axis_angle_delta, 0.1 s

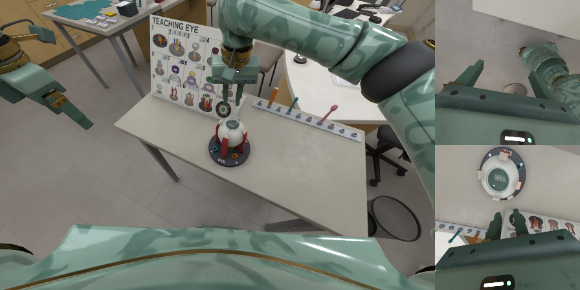R 500 -26 173, -2 0 -100, -4 100 0, 25. L 382 360 220, -1 0 -100, -42 -91 1, 96. Base. Camera 159 3 478, 52 2 -86, 4 -100 0

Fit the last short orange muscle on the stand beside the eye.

right position: 1.6 -2.1 0.1; rotation: -0.01 0.00 -1.00 23.1
left position: 0.0 0.0 0.0
base: 0.0 0.0 0.0
